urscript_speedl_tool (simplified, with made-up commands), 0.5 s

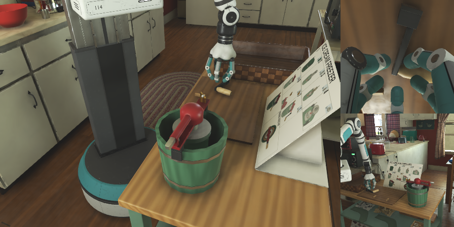R 194 504 986, -8 99 -8, 17 -7 -98, 37, tips 0 -27 147, 26 -8 147, 15 21 147, -16 22 147, -26 -8 147. Camera 572, -2 57 82, 100 4 0

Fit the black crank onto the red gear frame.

speedl(in_tool([0.054, -0.023, 0.003, -0.01, 0.00, -0.07]), a=5)
rq_move(193)
set_thumb([0.000, 0.000, 0.000])
set_index([0.000, 0.000, 0.000])
set_middle([0.000, 0.000, 0.000])
set_ring([0.000, 0.000, 0.000])
set_little([0.000, 0.000, 0.000])
